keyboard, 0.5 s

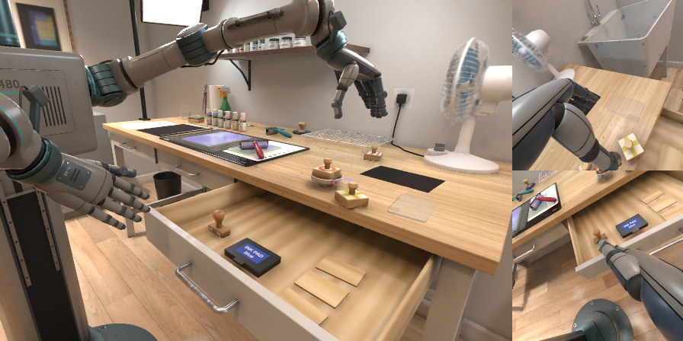R -306 198 474, -47 55 69, 87 44 24, 26, tips 56 104 74, 27 140 92, 5 150 97, -18 141 93, -40 120 81. L 222 61 588, 4 98 -19, -97 -1 -24, 88, tips 15 4 122, 21 -99 121, 4 -99 123, -12 -99 120, -28 -97 101. Camera 383, 0 31 95, 100 -1 0

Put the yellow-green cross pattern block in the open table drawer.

R> f47 L> f46
